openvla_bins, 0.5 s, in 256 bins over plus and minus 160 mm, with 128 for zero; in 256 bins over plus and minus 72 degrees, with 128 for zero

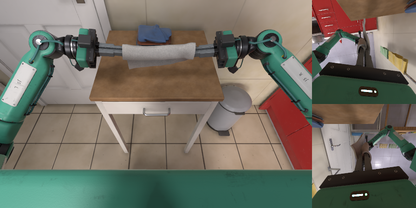R 124 -170 500, -99 5 16, -2 92 -39, 5. L -118 -172 493, 98 1 18, -4 -97 26, 4. Base. Head 0 56. Camera 1288, 0 -56 -83

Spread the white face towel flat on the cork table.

128 137 132 149 131 128 11 129 137 133 163 119 129 2 128 128 128 128 128
